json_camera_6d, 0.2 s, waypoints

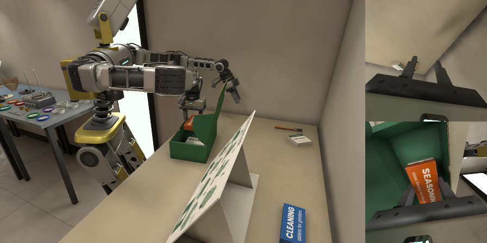R 50 3 966, 7 87 49, -94 -11 33, 57. L 308 -122 1173, 48 85 23, 34 -42 84, 45. Base. Camera 548, -4 -90 -43
{"right": {"position": [0.050, 0.003, 0.966], "rotation": [-0.339, 0.484, -0.807, -0.938, -0.114, 0.326], "gripper": 0.057}, "left": {"position": [0.308, -0.122, 1.173], "rotation": [-0.810, 0.324, 0.488, 0.339, -0.420, 0.842], "gripper": 0.045}, "base": [0.000, 0.000, 0.000]}

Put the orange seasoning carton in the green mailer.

{"right": {"position": [0.052, 0.020, 0.973], "rotation": [-0.338, 0.485, -0.807, -0.939, -0.113, 0.326], "gripper": 0.056}, "left": {"position": [0.308, -0.122, 1.173], "rotation": [-0.810, 0.324, 0.488, 0.339, -0.420, 0.842], "gripper": 0.045}, "base": [0.000, 0.000, 0.000]}
